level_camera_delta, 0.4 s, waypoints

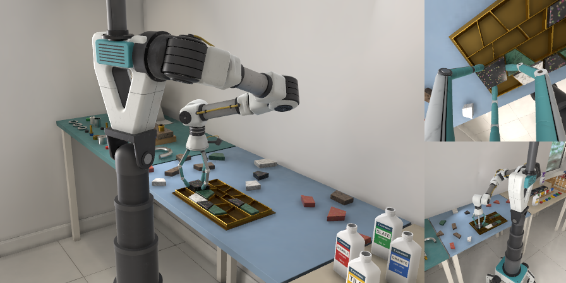R -52 713 1635, 1 100 0, -43 0 -90, 58, tips 0 -37 199, 29 16 199, -32 17 200. Base. Camera 752, 0 31 95, 100 0 0

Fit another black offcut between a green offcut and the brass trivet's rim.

R500503500500500500486t500504499i498498499m504497499 B500500500
